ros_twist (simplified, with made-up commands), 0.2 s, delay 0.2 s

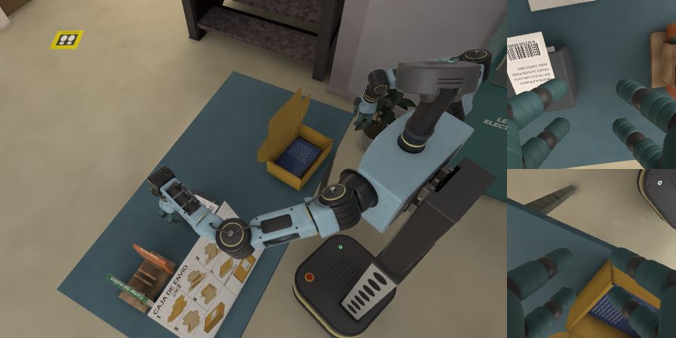R 351 -304 980, 11 1 -99, -70 71 -7, 28, tips 19 -22 131, 19 22 131, -19 22 131, -19 -21 131. L 502 503 996, 0 0 -100, -17 99 0, 37, tips 18 26 131, 19 -27 131, -19 -26 131, -19 26 131. Base. Camera -109 637 2121, 42 -34 -84, -66 -75 -4

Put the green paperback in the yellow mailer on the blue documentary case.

right_twist: {linear: {x: -0.002, y: 0.002, z: 0.001}, angular: {x: 0.00, y: 0.00, z: 0.00}}
right_gripper: {position: 0.028}
right_thumb: {thumb_x: 0.000, thumb_y: 0.000, thumb_z: 0.000}
right_index: {index_x: 0.000, index_y: 0.000, index_z: 0.000}
right_middle: {middle_x: 0.000, middle_y: 0.000, middle_z: 0.000}
right_ring: {ring_x: 0.000, ring_y: 0.000, ring_z: 0.000}
left_twist: {linear: {x: -0.001, y: 0.002, z: 0.000}, angular: {x: 0.00, y: 0.00, z: 0.00}}
left_gripper: {position: 0.037}
left_thumb: {thumb_x: 0.000, thumb_y: 0.000, thumb_z: 0.000}
left_index: {index_x: 0.000, index_y: 0.000, index_z: 0.000}
left_middle: {middle_x: 0.000, middle_y: 0.000, middle_z: 0.000}
left_ring: {ring_x: 0.000, ring_y: 0.000, ring_z: 0.000}
cmd_vel: {linear: {x: 0.064, y: 0.257}, angular: {z: 0.22}}
